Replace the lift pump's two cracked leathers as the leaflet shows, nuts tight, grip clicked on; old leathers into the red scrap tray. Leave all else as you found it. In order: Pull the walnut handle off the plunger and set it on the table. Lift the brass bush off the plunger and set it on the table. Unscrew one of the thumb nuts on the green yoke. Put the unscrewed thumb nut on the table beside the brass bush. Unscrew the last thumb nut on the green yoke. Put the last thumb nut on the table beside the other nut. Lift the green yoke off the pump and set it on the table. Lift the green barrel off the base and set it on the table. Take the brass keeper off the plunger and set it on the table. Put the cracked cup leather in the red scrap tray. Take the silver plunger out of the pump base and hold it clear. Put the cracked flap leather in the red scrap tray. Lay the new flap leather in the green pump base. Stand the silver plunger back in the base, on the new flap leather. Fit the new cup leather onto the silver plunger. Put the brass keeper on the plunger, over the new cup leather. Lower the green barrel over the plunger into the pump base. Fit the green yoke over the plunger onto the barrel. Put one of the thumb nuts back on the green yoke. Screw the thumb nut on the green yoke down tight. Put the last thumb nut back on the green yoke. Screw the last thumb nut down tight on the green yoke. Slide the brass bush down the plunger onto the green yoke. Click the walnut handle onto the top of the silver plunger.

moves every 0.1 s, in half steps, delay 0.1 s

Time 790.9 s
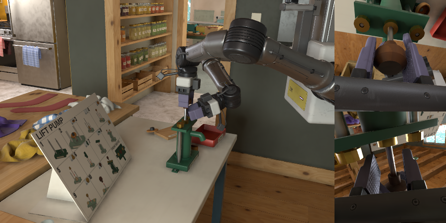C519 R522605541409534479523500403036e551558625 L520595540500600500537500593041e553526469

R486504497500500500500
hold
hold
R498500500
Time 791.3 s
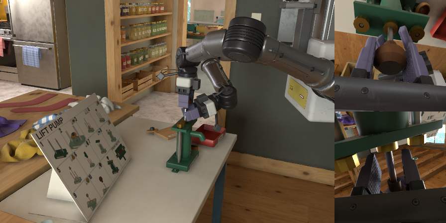C519 R519606540409534478523500403029e551558625 L520596540500600500537500593041e552525469

hold
hold
hold
L500488500
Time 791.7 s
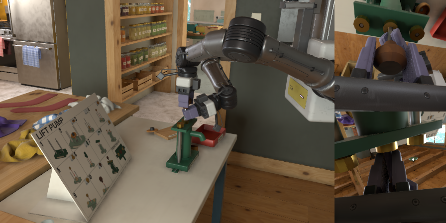C519 R519606540409534478523500403009e551558624 L520596540500600500537500593041e552525469

L500480500
L500474500
L500478500
L498482500
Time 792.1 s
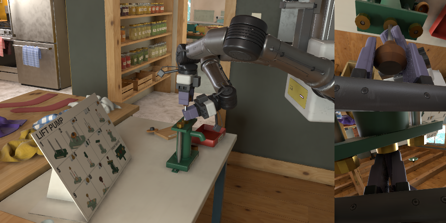C519 R519606540409535479523500403009e551558625 L520592540500600500537500593041e553524469

L498484500
L500490500
L500496500
hold
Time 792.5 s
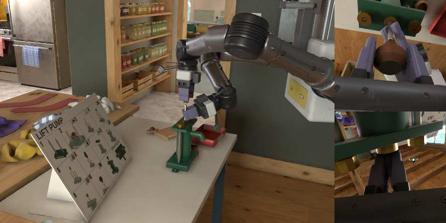C519 R519606540409535479523500403009e551558625 L520589540500600500537500593041e554523468

hold
hold
hold
L498500500
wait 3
R500500500500500500527
R500502500
R500502500
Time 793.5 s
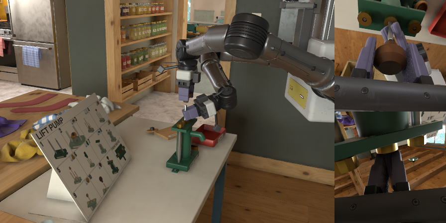C519 R519606540409535479523500403010e551558625 L520589540500600500537500593041e554523468

hold
hold
hold
hold
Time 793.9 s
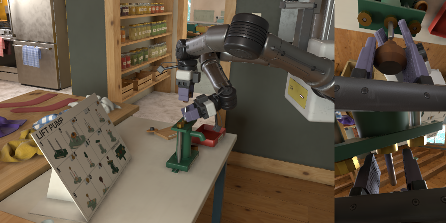C519 R519606540409534479523500403036e551559625 L520589540500600500537500593041e553523468

hold
R516498503 L476508496
R535494509 L451520491e490518508
R550490514 L430542485e481538515
R558488515500498500521 L422562481e476550518
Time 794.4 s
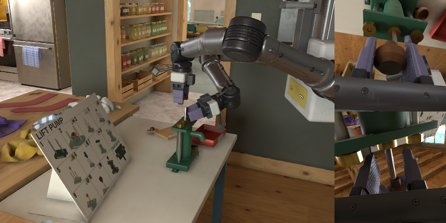C519 R524605541409535478523500403036e551559625 L514592539500600500537500593041e552525469

R563490520504486489500 L424582480e474564519
R560494526509470475500 L430594481e478566518
R548498538518450461500e533432596 L442602483e480570521
R536500546525436452500e550402609 L450604486e484572521
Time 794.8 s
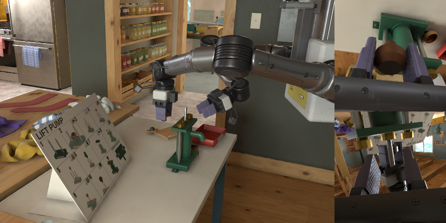C519 R537604545417546467537501407036e552555631 L498609535500600500537500593041e547537473

R523502549531434453500e559382588 L460604486e486570522
R517502550535434456500 L468602486e488570522
R509498540531446467500 L478582490e492556519
R500494531523462478500 L487558493
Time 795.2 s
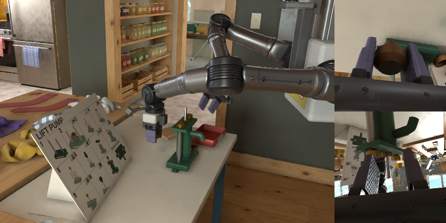C519 R541605556457577452575501434043e563532648 L490631532500600500537500593041e544552478

R499500524519472485500 L493542497
R500500522519474487500e527414442 L495540495
R497500524518476489500e525432446 L494542497
R493498525520474490500e512474482 L494540497
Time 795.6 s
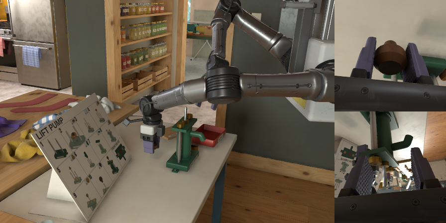C519 R542604561475587457588501452057e570511640 L489640531500600500537500593041e543560480

R496500532529466489500e494530533 L496542497
R498502540535456488500 L498542500
R497502548541448487500e483554537 L498542500
R492502555551440491500e479552523 L500532500
